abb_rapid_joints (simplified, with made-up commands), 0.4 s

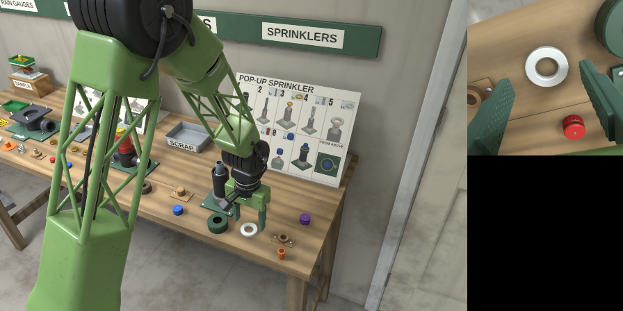R joints 6 25 130 0 25 -5, 629 -61 35, 0 0 -100, 1 100 0, 68. Torso joints 547. Base. Camera 23 -413 799, 67 43 -60, 50 -86 -6
MoveAbsJ [6.1,25.0,129.9,-0.1,24.9,-5.4], v10, fine, tool0;
g_MoveTo 68.0;
Set_torso [547.4];
Set_base [0.0,0.0,0.0];

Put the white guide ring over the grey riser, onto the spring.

MoveAbsJ [5.9,27.5,131.1,-0.1,21.3,-5.2], v80, fine, tool0;
g_MoveTo 56.1;
Set_base [0.0,0.2,0.0];
